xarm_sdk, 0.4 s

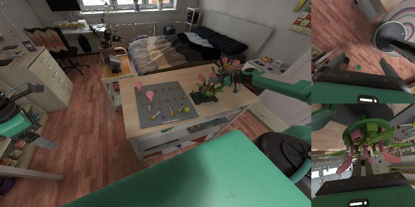R 555 -602 996, 70 51 -50, -59 81 1, 12. L 410 285 1103, 0 0 -100, -83 -55 0, 110. Base. Camera 134 -19 1448, 60 -24 -76, -36 -93 1
right.set_servo_cartesian([554.5, -601.6, 995.9, 179.0, 60.0, -144.9])
right.set_gripper_position(96)
left.set_servo_cartesian([410.2, 284.8, 1103.3, 179.9, 0.4, -56.4])
left.set_gripper_position(850)
base.move(0.0, 0.0, 0.0)

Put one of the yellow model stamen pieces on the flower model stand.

right.set_servo_cartesian([554.5, -601.0, 994.3, 178.2, 59.6, -145.6])
right.set_gripper_position(188)
left.set_servo_cartesian([411.1, 284.3, 1103.4, 179.9, 0.4, -56.4])
base.move(0.0, 0.1, 0.0)
